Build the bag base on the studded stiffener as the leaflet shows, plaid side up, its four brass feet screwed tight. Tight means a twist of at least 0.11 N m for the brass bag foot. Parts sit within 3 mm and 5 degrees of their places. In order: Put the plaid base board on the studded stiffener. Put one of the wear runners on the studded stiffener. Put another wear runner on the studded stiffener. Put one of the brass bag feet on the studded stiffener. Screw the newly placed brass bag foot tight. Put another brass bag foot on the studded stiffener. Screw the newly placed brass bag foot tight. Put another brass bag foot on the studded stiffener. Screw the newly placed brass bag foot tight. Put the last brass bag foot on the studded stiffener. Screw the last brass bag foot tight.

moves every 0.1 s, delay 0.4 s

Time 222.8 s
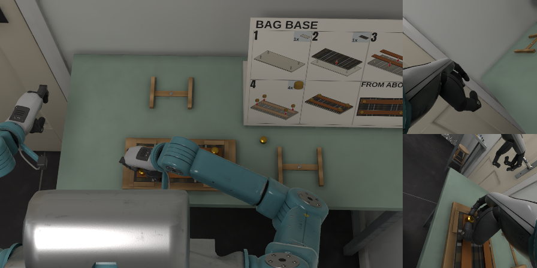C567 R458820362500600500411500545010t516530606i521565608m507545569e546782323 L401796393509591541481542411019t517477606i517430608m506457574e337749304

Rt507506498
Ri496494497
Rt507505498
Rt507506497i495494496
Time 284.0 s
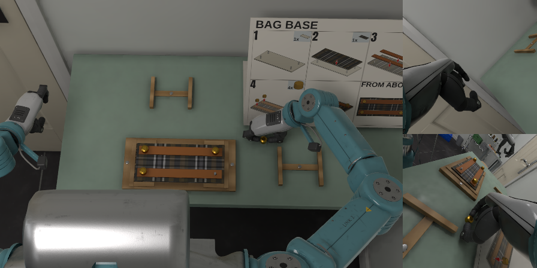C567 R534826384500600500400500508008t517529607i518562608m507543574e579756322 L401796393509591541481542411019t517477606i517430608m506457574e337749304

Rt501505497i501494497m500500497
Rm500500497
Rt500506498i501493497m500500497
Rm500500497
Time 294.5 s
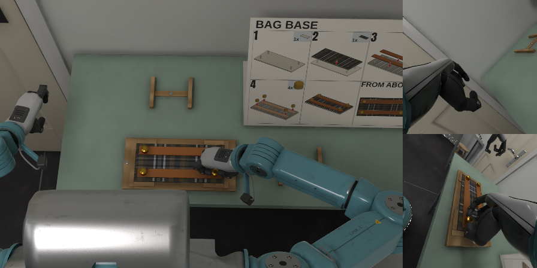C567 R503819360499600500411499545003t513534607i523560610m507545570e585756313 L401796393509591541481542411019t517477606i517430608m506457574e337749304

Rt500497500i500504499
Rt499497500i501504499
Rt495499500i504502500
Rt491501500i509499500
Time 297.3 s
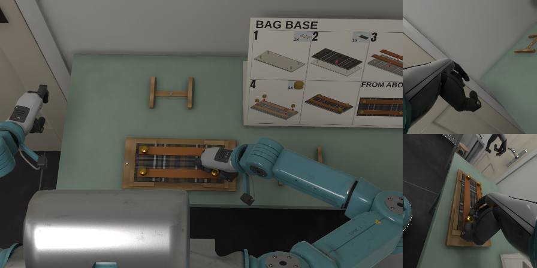C567 R503819360500600500411500545009t516530606i521564609m507545570e585756313 L401796393509591541481542411019t517477606i517430608m506457574e337749304

Rt507507499i495492497
hold
Rt507505498
Rt507505497i495494496
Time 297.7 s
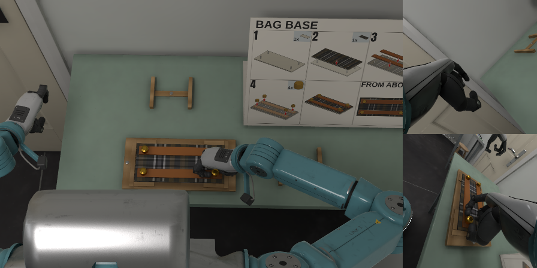C567 R503819360500600500411500545002t507535606i529558608m507545570e585756313 L401796393509591541481542411019t517477606i517430608m506457574e337749304

Rt508505496
Rt508506496i494494495
Rt507507496
Rt507507496i496492495
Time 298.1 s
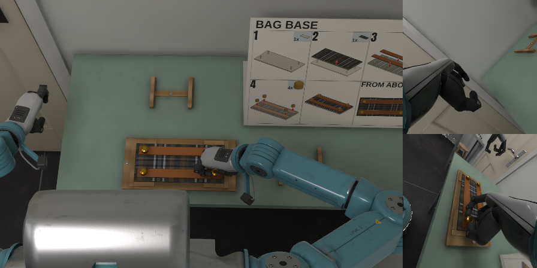C567 R503819360500600500411499545001t509536607i527557609m507545570e585756313 L401796393509591541481542411019t517477606i517430608m506457574e337749304

Ri498492496
Rt502499500i498499499
Rt501498500i499502500
Rt501497500i499504500
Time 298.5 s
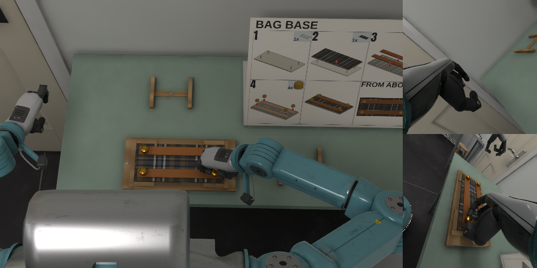C567 R503819360500600500411499545004t515534607i521560609m507545570e585756313 L401796393509591541481542411019t517477606i517430608m506457574e337749304

Rt499498499i501503499
Rt495499500i505501500
Rt490501500i509498500
Rt489502500i511496500
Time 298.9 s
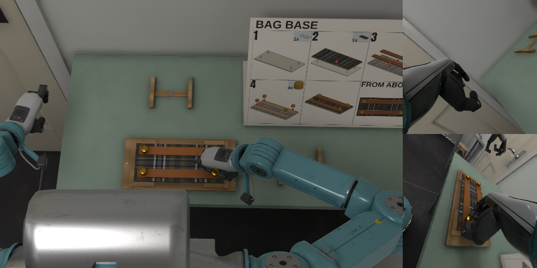C567 R503819360500600500411500545006t518532607i518562609m507545570e585756313 L401796393509591541481542411019t517477606i517430608m506457574e337749304

Rt492503500i506495499
Rt499506500i501494499
Rt504509499i496492498
Rt507510498i495491497
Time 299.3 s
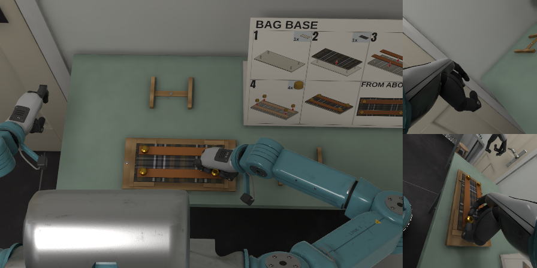C567 R503819360500600500411500545009t513530606i523564609m507545570e585756313 L401796393509591541481542411019t517477606i517430608m506457574e337749304

Rt507506498
hold
Rt507505497i495494496
Rt507505497i494494496
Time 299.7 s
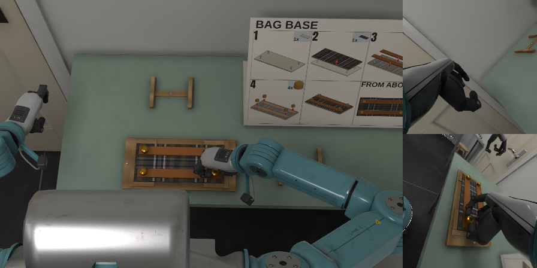C567 R503819360500600500411500545000t507536606i528557608m507545570e585756313 L401796393509591541481542411019t517477606i517430608m506457574e337749304

Rt508505496
Rt508506496i495493495
Rt507507496i496493495
Rt506507496i496492495
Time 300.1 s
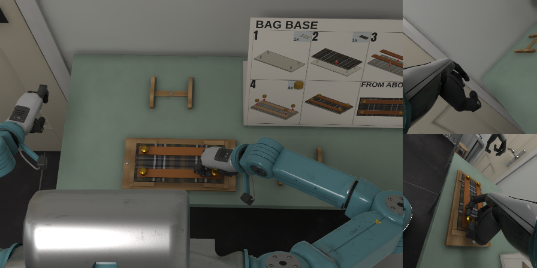C567 R503819360500600500411499545001t510536607i527557609m507545570e585756313 L401796393509591541481542411019t517477606i517430608m506457574e337749304

hold
Rt502499500i499500499
Rt501497499i500504499
Rt500497500
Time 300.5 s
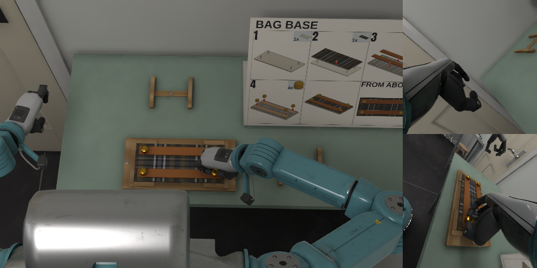C567 R503819360499600500411499545004t516534607i521561610m507545570e585756313 L401796393509591541481542411019t517477606i517430608m506457574e337749304

Rt496498500i503502500
Rt491500500i508499500
Rt488502500i511497500
Rt490503500i508496500
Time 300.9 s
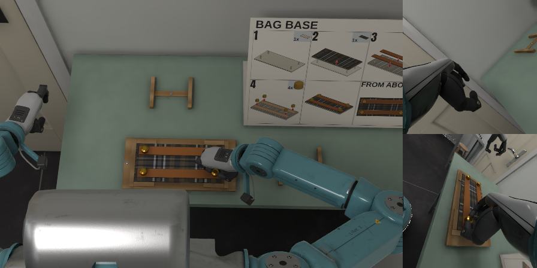C567 R503819360500600500411500545007t519532607i518562609m507545570e585756313 L401796393509591541481542411019t517477606i517430608m506457574e337749304

Rt496505500i503495500
Rt503507499i498492498
Rt507509498i495490497
Rt507506498
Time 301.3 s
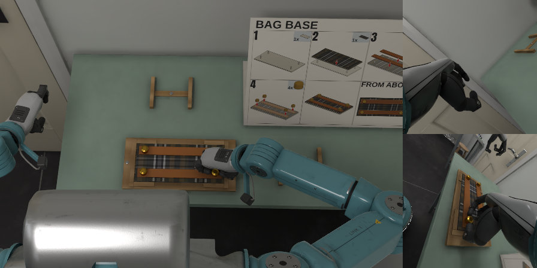C567 R503819360500600500411500545008t510531606i526563609m507545570e585756313 L401796393509591541481542411019t517477606i517430608m506457574e337749304

Ri495494497
Rt507505497
Ri495494496
Rt507506497i495494496
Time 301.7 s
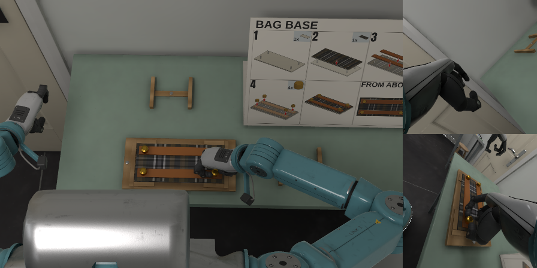C567 R503819360500600500411500545000t508536606i528557608m507545570e585756313 L401796393509591541481542411019t517477606i517430608m506457574e337749304

Rt507506497
Rt508507496i496493495
Ri497492495
Rt506507496
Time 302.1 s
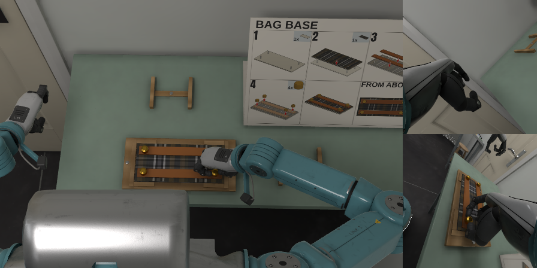C567 R503819360500600500411499545002t510534607i526558609m507545570e585756313 L401796393509591541481542411019t517477606i517430608m506457574e337749304

Rt502499500i498500499
Rt502498499i499502499
Rt501497499i499504499
Rt499498500i502503500
